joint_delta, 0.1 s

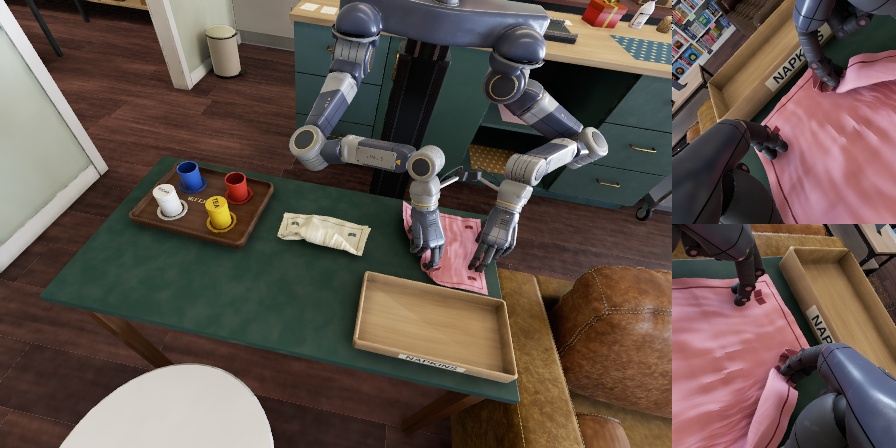R joints 8 63 -71 85 45 -83 36, 480 64 25, -16 -10 -98, 83 52 -19, 85, tips 15 -4 125, 23 97 125, 6 97 125, -10 40 66, -21 39 59. L joints 73 64 -97 117 43 -64 36, 454 219 14, 1 0 -100, -98 21 -1, 86, tips 14 4 124, 24 -97 126, 6 -97 125, -10 -40 66, -21 -39 60. Torso joints 451. Base. Camera 997 -114 670, -64 -6 -77, -18 98 8

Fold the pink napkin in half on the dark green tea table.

R502499499500499497502501t500500500i500501499m500500500r500501499l500500500 L498500499497502500499501t500500500i500500500m500500501r500499499l500500500
